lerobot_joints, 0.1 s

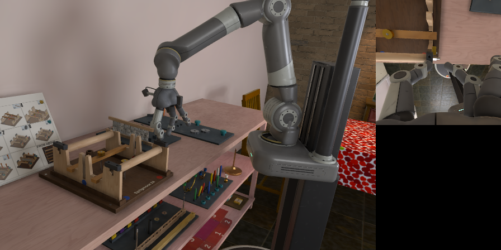R joints -9 10 4 115 -22 67 114, 497 85 171, -2 -5 -100, -45 -89 5, 27, tips 0 -27 176, 30 120 161, 0 24 178, -30 121 160. Torso joints 720. Base. Camera 374 1137 543, 4 -95 -30, -99 -7 9
{"j1.pos": -9.2, "j2.pos": 10.2, "j3.pos": 3.9, "j4.pos": 114.7, "j5.pos": -22.3, "j6.pos": 66.6, "j7.pos": 113.9, "grip.pos": 18, "thumb_x.pos": 0.0, "thumb_y.pos": -26.6, "thumb_z.pos": 175.9, "index_x.pos": 30.3, "index_y.pos": 120.5, "index_z.pos": 160.7, "middle_x.pos": 0.0, "middle_y.pos": 24.0, "middle_z.pos": 177.9, "ring_x.pos": -30.3, "ring_y.pos": 121.2, "ring_z.pos": 160.1, "t1.pos": 719.7, "forward.pos": 0.0, "left.pos": 0.0, "turn_left.pos": 0.0}

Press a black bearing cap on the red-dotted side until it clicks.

{"j1.pos": -8.8, "j2.pos": 10.7, "j3.pos": 3.7, "j4.pos": 115.8, "j5.pos": -21.8, "j6.pos": 64.8, "j7.pos": 113.9, "grip.pos": 18, "thumb_x.pos": 0.0, "thumb_y.pos": -26.9, "thumb_z.pos": 175.7, "index_x.pos": 30.3, "index_y.pos": 124.0, "index_z.pos": 157.5, "middle_x.pos": 0.0, "middle_y.pos": 24.1, "middle_z.pos": 177.7, "ring_x.pos": -30.3, "ring_y.pos": 124.4, "ring_z.pos": 157.3, "t1.pos": 719.6, "forward.pos": 0.0, "left.pos": 0.0, "turn_left.pos": 0.0}
